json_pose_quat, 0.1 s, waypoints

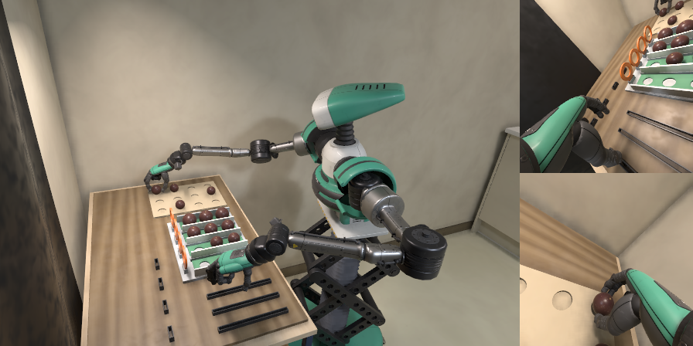R 756 -303 895, 17 -1 -98, 98 -4 17, 39, tips 15 20 124, 23 73 125, 6 74 125, -10 40 64, -21 39 57. L 465 378 978, 9 -3 -100, -94 34 -10, 71, tips 14 -4 125, 24 -90 126, 7 -89 125, -10 -40 66, -21 -39 59. Base. Camera 501 1096 1681, -13 -88 -45, -99 12 4
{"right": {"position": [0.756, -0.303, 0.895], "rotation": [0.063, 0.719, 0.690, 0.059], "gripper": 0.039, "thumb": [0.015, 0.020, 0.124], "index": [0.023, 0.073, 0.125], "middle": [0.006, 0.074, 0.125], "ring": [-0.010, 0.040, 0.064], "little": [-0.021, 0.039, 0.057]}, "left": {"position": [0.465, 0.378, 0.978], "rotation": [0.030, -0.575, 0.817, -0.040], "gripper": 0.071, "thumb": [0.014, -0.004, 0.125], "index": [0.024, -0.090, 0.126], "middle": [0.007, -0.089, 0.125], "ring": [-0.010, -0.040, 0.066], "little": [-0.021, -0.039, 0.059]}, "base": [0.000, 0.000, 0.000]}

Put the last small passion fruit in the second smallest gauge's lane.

{"right": {"position": [0.740, -0.270, 0.925], "rotation": [0.061, 0.715, 0.694, 0.059], "gripper": 0.024, "thumb": [0.016, 0.027, 0.123], "index": [0.023, 0.068, 0.124], "middle": [0.006, 0.068, 0.124], "ring": [-0.010, 0.040, 0.061], "little": [-0.020, 0.040, 0.055]}, "left": {"position": [0.464, 0.379, 0.978], "rotation": [0.030, -0.580, 0.813, -0.039], "thumb": [0.015, -0.003, 0.125], "middle": [0.007, -0.090, 0.125], "ring": [-0.010, -0.040, 0.065], "little": [-0.021, -0.039, 0.058]}, "base": [0.000, 0.000, -0.001]}
